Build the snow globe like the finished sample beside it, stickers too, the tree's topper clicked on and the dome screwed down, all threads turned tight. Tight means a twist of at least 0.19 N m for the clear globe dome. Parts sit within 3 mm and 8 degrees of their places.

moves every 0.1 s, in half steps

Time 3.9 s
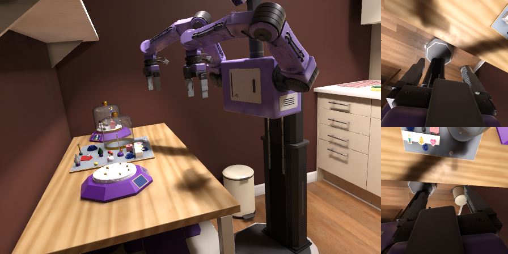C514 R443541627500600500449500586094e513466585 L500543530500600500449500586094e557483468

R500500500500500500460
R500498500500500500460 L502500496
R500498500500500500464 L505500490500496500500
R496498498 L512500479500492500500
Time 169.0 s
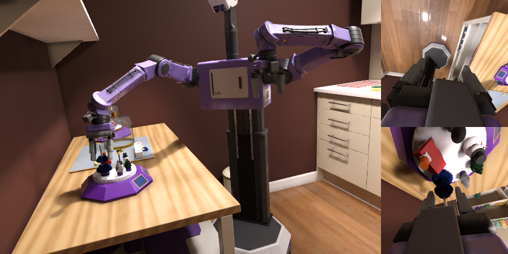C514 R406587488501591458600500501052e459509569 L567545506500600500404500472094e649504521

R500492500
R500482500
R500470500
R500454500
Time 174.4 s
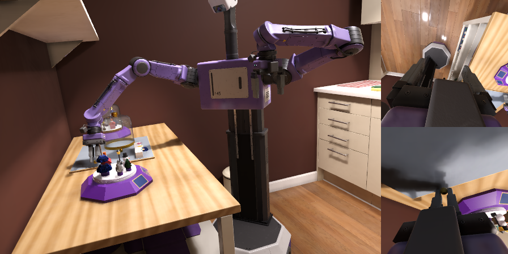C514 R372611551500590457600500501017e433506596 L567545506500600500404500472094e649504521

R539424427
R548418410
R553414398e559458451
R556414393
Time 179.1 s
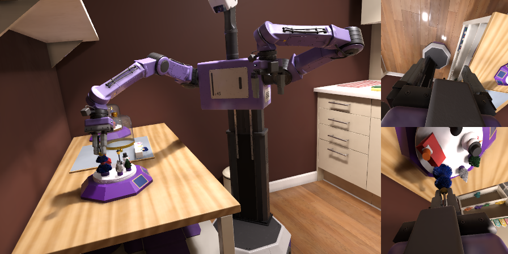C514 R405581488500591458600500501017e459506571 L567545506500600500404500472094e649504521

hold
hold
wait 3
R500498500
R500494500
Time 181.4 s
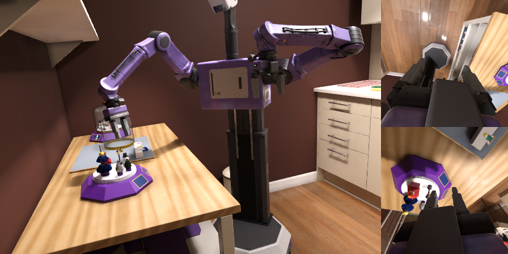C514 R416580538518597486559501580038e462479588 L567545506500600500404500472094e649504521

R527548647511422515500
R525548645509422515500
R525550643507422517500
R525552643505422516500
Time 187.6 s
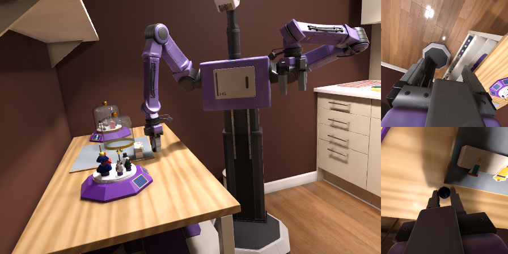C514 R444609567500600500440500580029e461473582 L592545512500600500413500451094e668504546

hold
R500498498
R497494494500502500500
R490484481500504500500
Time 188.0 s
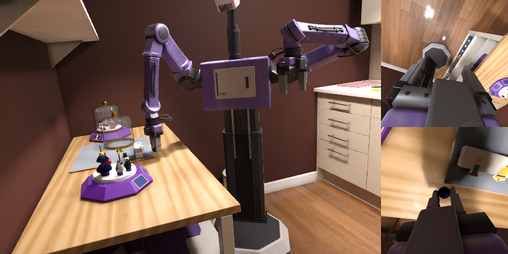C514 R444609567500600500441500581029e461473582 L592545512500600500413500451094e668504546

R483470466500508500500
R473454441500514500500
R461440420500518500500
R453430401500522500500
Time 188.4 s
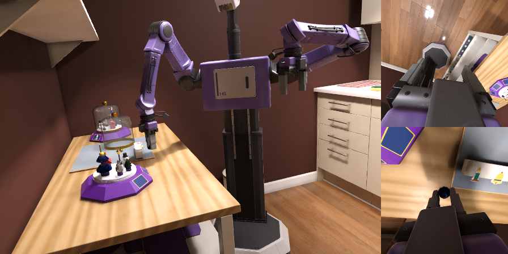C514 R439601557499600500447500585029e466471581 L592545512500600500413500451094e668504546

R446426389500526500500
R443424380500528500500
R443424378500528500500
R443424378498528500500
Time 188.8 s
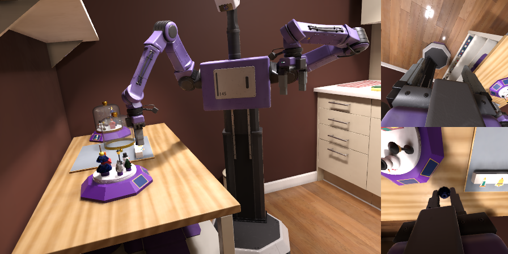C514 R431591541500600501459499591029e472471577 L592545512500600500413500451094e668504546

R443424378498528500500
R441424378498528500500
R441426378500528500500
R441426378500528500500
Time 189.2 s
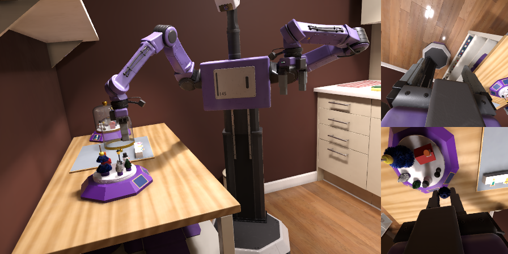C514 R422578521500600500474500597029e471477570 L592545512500600500413500451094e668504546

R441430378500528500500
R441438380498528500500
R444452386498526502500
R451474403498522502500
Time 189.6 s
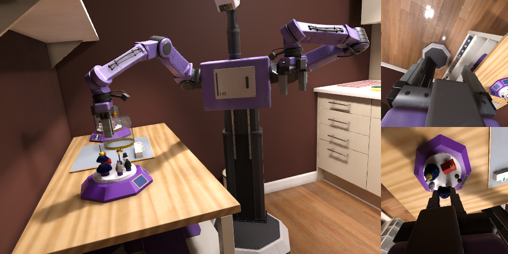C514 R412567499500600501491499600029e464488562 L592545512500600500413500451094e668504546

R463498422498518502500
R475514447
R485522470
R493518485498502500500
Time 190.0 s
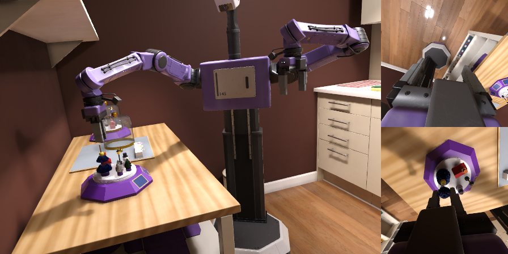C514 R407569491500600500498500600029e458502557 L592545512500600500413500451094e668504546

R496512496
hold
R500502500
hold
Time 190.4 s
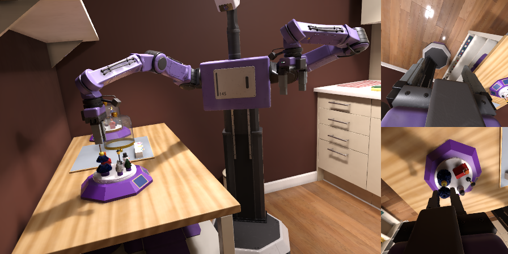C514 R407570491500600500498500600029e457503557 L592545512500600500413500451094e668504546

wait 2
R500502500
R498504500
R498508500
R498510500
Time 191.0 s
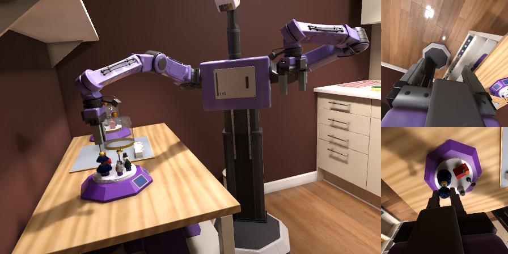C514 R407571490500600500498500600029e457504556 L592545512500600500413500451094e668504546

R498512500
R500512500
R500512500
R500512500
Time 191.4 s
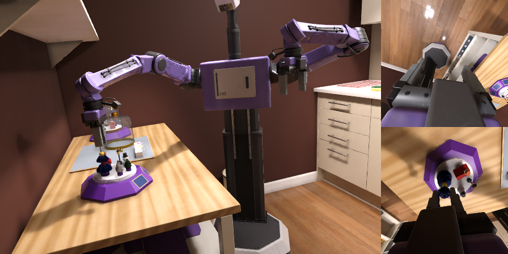C514 R407573490500600500498500600029e457505556 L592545512500600500413500451094e668504546

R500510500
hold
hold
hold
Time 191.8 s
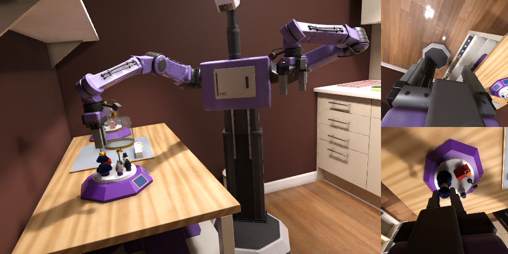C514 R407574490500600500498500600029e457505556 L592545512500600500413500451094e668504546

hold
R500502500
R500506500
R500516500
R500524502
R500526502
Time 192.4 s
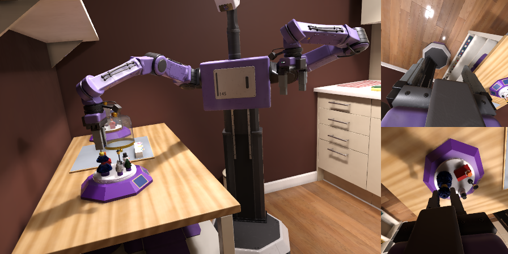C514 R407576490500600500498500600029e457506556 L592545512500600500413500451094e668504546

R500524500
hold
R500510500
hold
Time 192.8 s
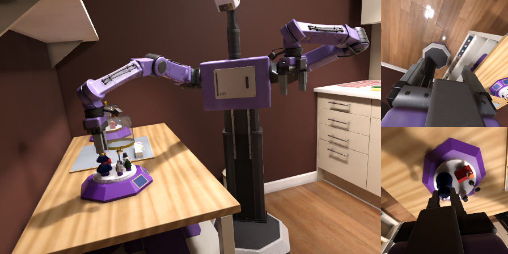C514 R407579490500600500498500600029e457507555 L592545512500600500413500451094e668504546

hold
hold
R500498500500500500510
hold
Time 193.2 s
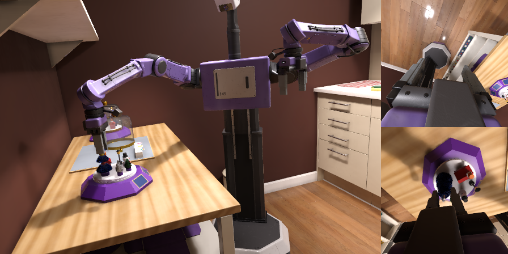C514 R407579490500600500498500600031e457507555 L592545512500600500413500451094e668504546

hold
hold
R500500500
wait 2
R500498500
R500494500
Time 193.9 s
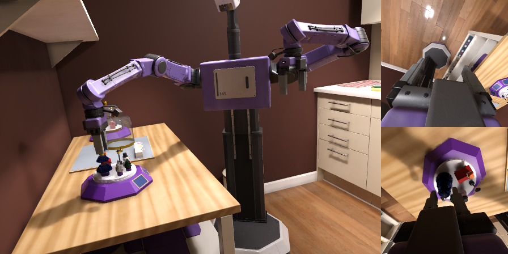C514 R407579490500600500498500600039e457507555 L592545512500600500413500451094e668504546

R500484500
R500472502
R499458510500502500500
R498448520500504502497
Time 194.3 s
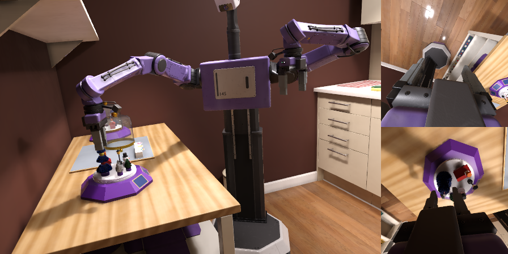C514 R407576491500600500498500600039e457505556 L592545512500600500413500451094e668504546

R494448542500510504500
R492458566502514504500
R485480595501520506500
R481502617501524506500e535418539
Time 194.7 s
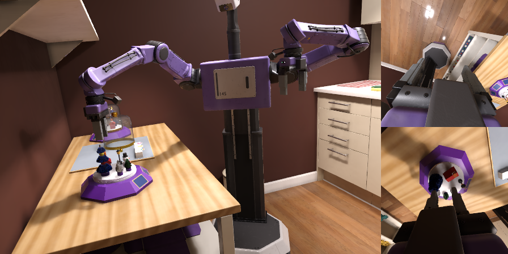C514 R405569499498600500505500600036e460493561 L592546512500600500413500451094e668504546

R480520631501528508500
R477532639501530508500
R479536641503530508500
R479540643503530506500
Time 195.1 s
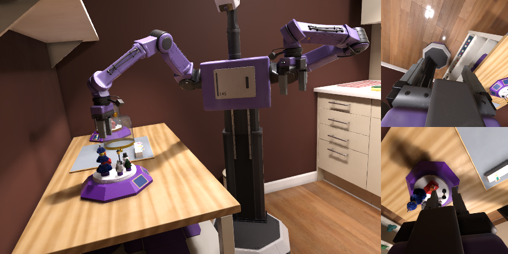C514 R402573521493600501521501598036e465482567 L592545512500600500413500451094e668504546

R479540643503528506500
R479540643503528508500
R479540643505528509500
R481540641505530509500
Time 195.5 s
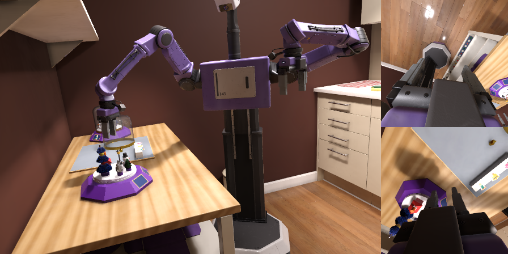C514 R398580547489599504538500592036e466477572 L592545512500600500413500451094e668504546

R481540641505530509500
R479542641505530507500
R479544641505530507500
R479546641505530507500
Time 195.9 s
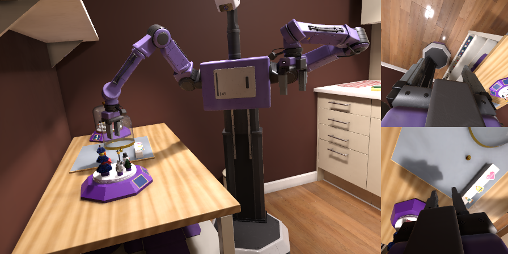C514 R395587569486599509553500585036e463476576 L592545512500600500413500451094e668504546

R482546637505528507500
R482548633505528507500
R483548619505524507500
R487548603505522507500
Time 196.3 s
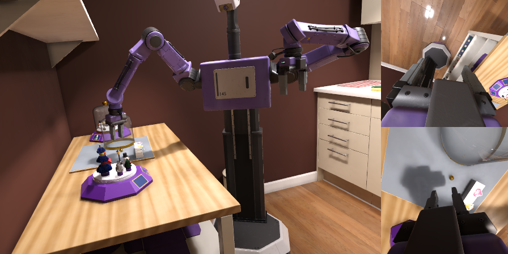C514 R392595590485598513565500576036e456477580 L592545512500600500413500451094e668504546

R491544576
R493536550504510502500
R496524524
R497514510
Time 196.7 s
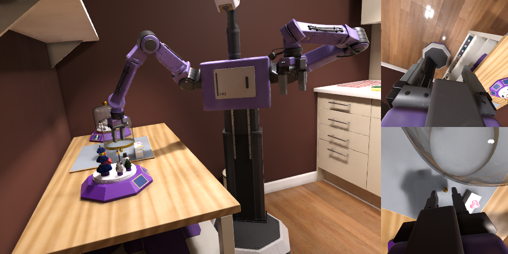C514 R390601598484597516569500572036e450480582 L592545512500600500413500451094e668504546

hold
hold
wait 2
R502502500
R500506500
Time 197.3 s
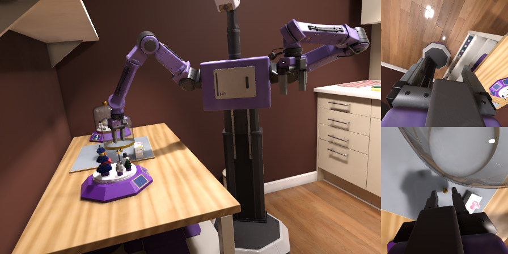C514 R390601599484597516570500572036e450481581 L592545512500600500413500451094e668504546

R500518500
R500530500
R500546500
R500556500
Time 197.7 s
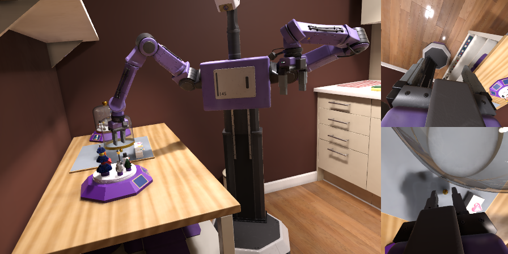C514 R390605599484597516570500572036e447484581 L592545512500600500413500451094e668504546

R500556500
R500546500
R500530500
R500516500
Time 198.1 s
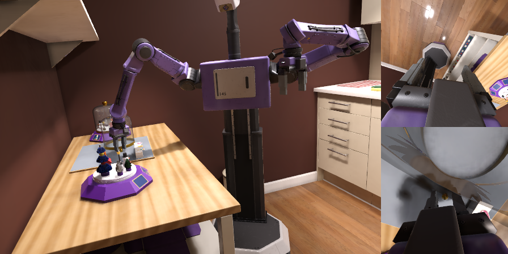C514 R390613598484597516570499572036e443489581 L592545512500600500413500451094e668504546

hold
hold
R500502500
R500502500500500500464
hold
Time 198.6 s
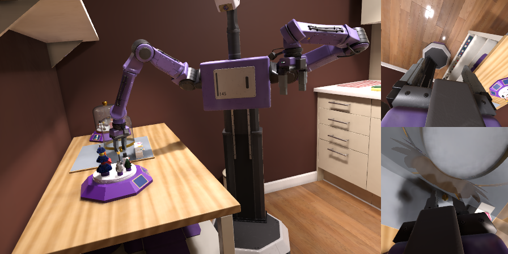C514 R390614598484597516570500572036e442489581 L592545512500600500413500451094e668504546

hold
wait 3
R500498500
R500494498
R501484494
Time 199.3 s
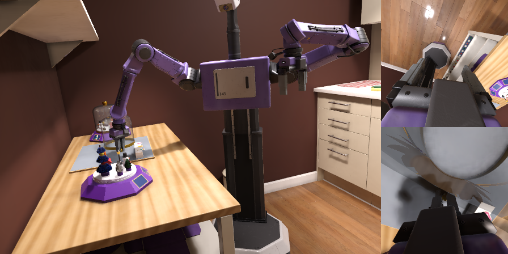C514 R390614598484597516569499572015e442489581 L592545512500600500413500451094e668504546

R503472484500498502500
R505458464500496502500
R507446442500492500500
R512438417500488500500
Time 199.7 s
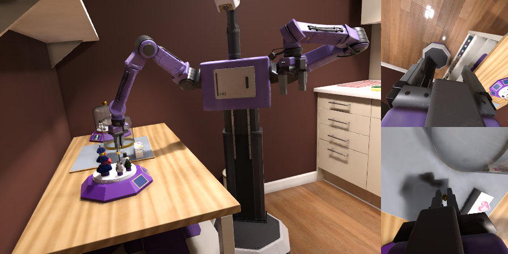C514 R391607592483597515567500574015e447486578 L592545512500600500413500451094e668504546

R513434397500486500500
R515434383500484500500
R515434377500482498500
R518436373500482498500
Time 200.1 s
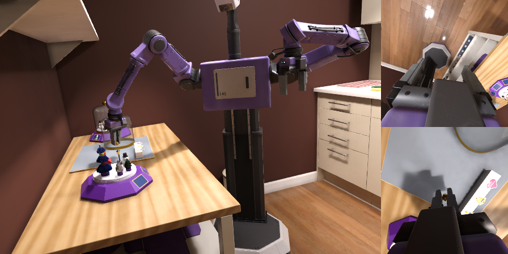C514 R393596573482597514560500580015e459482571 L592545512500600500413500451094e668504546

R518438371500482500500
R518440369498482500500
R518442369498482500500
R518442369500482500500
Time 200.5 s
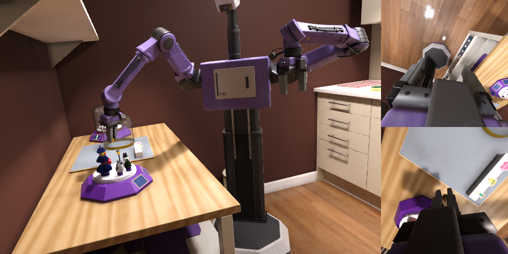C514 R396588555481597512553500585015e469481567 L592545512500600500413500451094e668504546

R518444367500480500500
R516446367500480500500
R516448365500480498500
R516448367498482500500
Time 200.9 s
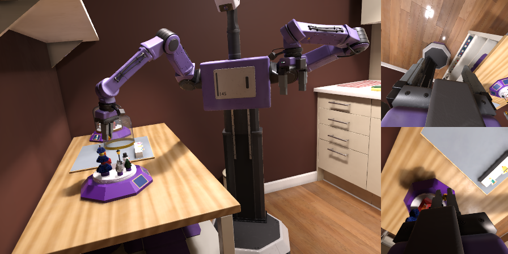C514 R399578531480597510543499591015e473483563 L592545512500600500413500451094e668504546

R518448367498482500500
R518448367498482500500
R518450367500482500500
R516456373500482500500
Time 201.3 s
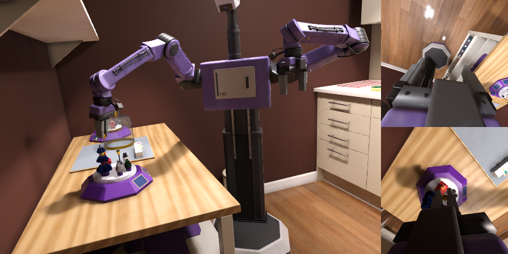C514 R402569509479597508533500594015e473488559 L592545512500600500413500451094e668504546

R515464381500482500500
R513482401498486500500
R509498424498488500500
R506512452
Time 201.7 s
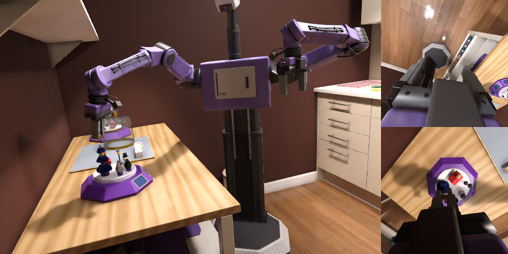C514 R404567493478597506526499597015e468497554 L592545512500600500413500451094e668504546

R502518474
R501516488
R501512494
hold
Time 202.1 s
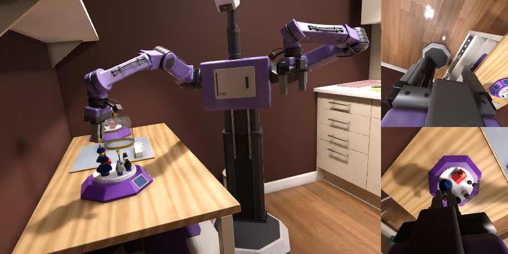C514 R404569491478597506525500597015e467501553 L592545512500600500413500451094e668504546

hold
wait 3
R500504502
R498508502
R498510502
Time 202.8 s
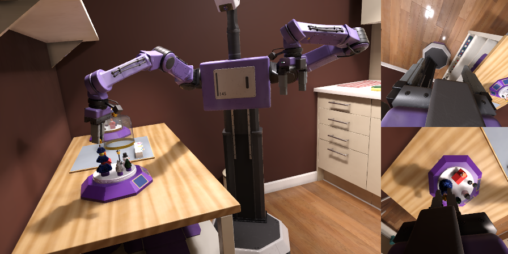C514 R404570491478597506525500597015e467501553 L592545512500600500413500451094e668504546

R498512500
R500512500
R500512500
R502514500
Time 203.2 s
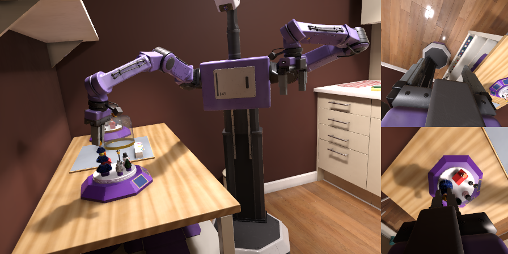C514 R403571491478597505525500597015e467502553 L592545512500600500413500451094e668504546

R502514500
R500512500
hold
hold
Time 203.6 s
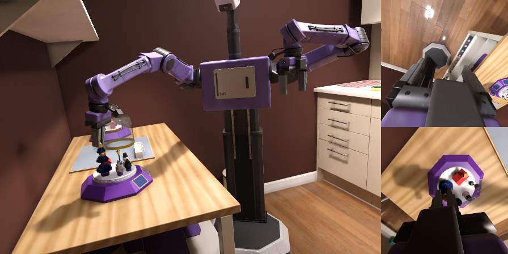C514 R404573491478597506525500597015e467503552 L592545512500600500413500451094e668504546

hold
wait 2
R500506500
R500508500
R500512500
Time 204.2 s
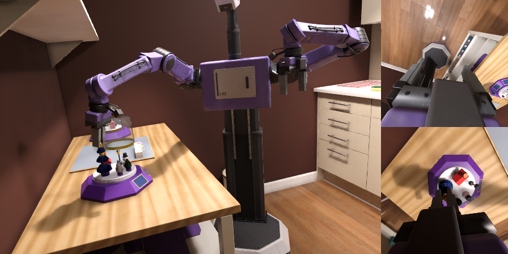C514 R404573491478597505525500597015e467503552 L592545512500600500413500451094e668504546

R500516500
R498520500
R498522500
hold
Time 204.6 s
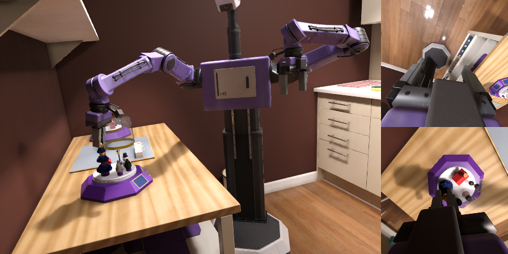C514 R404573491478597505524501597015e467503552 L593545512500600500413500451094e668504546

hold
R498514500502500500511
R498508500
R496500498
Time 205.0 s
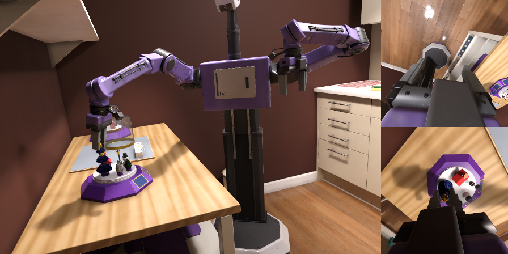C514 R404575491478597506524500597026e467504552 L592546512500600500413500451094e668504546

hold
R502492502
hold
hold
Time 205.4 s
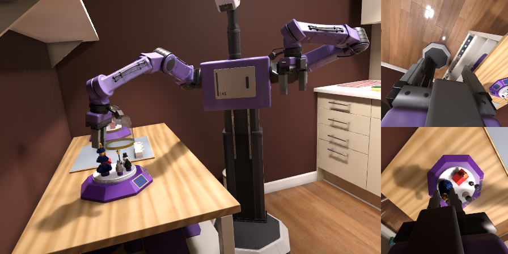C514 R404574491478597506524500597026e467503552 L592545512500600500413500451094e668504546

hold
hold
hold
hold
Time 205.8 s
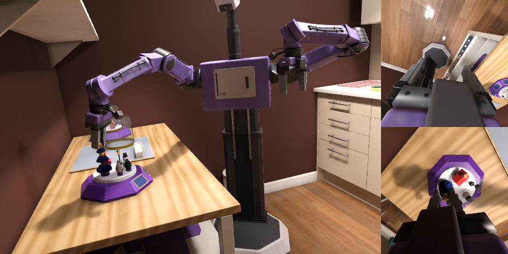C514 R404574491478597506524500597026e467503552 L592545512500600500413500451094e668504546

hold
R500498500
R500496500
R500486500
R500476500
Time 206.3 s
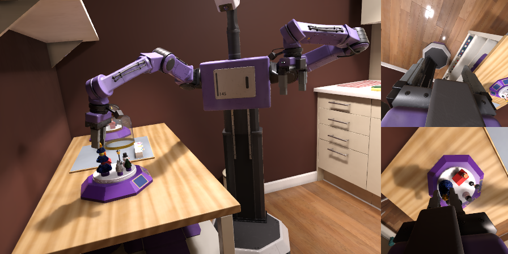C514 R404574491478597506524500597026e467503552 L592545512500600500413500451094e668504546

R500460500
R500450500
R500448500
R500452500
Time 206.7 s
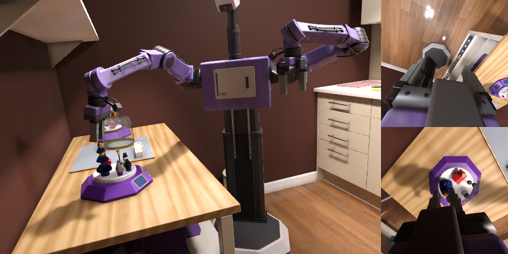C514 R404566491478597506524500597026e467500553 L592545512500600500413500451094e668504546

R500466502
R500476500
hold
hold
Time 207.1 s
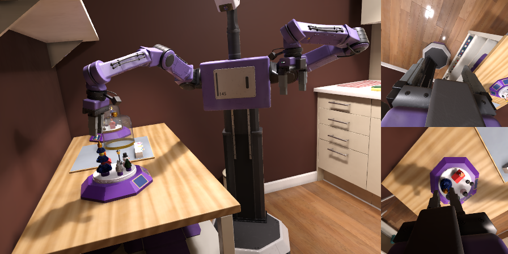C514 R404562491478597506524500597026e466499554 L592545512500600500413500451094e668504546

hold
hold
B500500497
B499500488
B499500475
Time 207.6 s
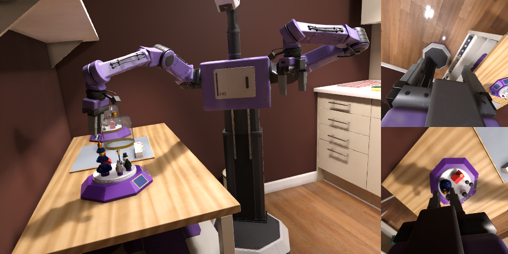C514 R402562493478597506526500597026e466499555 L591546511500600500412500452094e667504544

R498500504 B498500461
L496498502 B497500450
R495500506 B497500441
L496498502 B497500433
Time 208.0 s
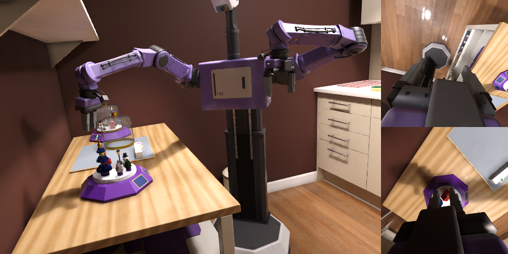C514 R387562517479597509539500592026e459499570 L576545509500600500407500464094e656504530

R498500504 L498500500 B496500428
B495500425
B496500424
B496500425
